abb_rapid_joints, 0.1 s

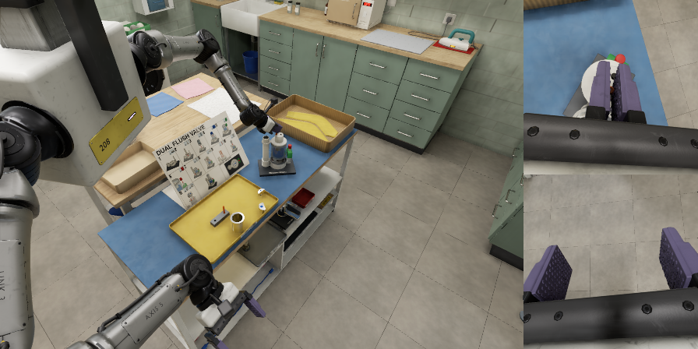R joints 56 57 -99 121 -2 -84 -69, 472 -312 324, 75 -34 -57, -41 -91 0, 94. L joints 24 77 -73 99 -6 -51 -61, 409 586 245, 61 49 -63, 63 -78 0, 6. Torso joints 611. Base. Camera 552 -516 1012, -14 71 -69, 98 19 0
T_ROB_R: MoveAbsJ [56.1,56.6,-99.1,120.6,-2.1,-83.7,-69.1], vmax, fine, tool0;
T_ROB_R: g_MoveTo 94.0;
T_ROB_L: MoveAbsJ [24.2,77.0,-73.0,99.0,-5.9,-50.6,-61.2], vmax, fine, tool0;
T_ROB_L: g_MoveTo 6.5;
Set_torso [610.7];
Set_base [0.0,0.0,0.0];

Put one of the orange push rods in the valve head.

T_ROB_R: MoveAbsJ [56.0,56.6,-99.2,120.4,-2.2,-83.6,-69.0], vmax, fine, tool0;
T_ROB_L: MoveAbsJ [24.0,76.0,-73.3,97.9,-6.6,-50.3,-60.6], vmax, fine, tool0;
T_ROB_L: g_MoveTo 0.3;
Set_torso [612.1];
Set_base [0.0,0.2,0.0];
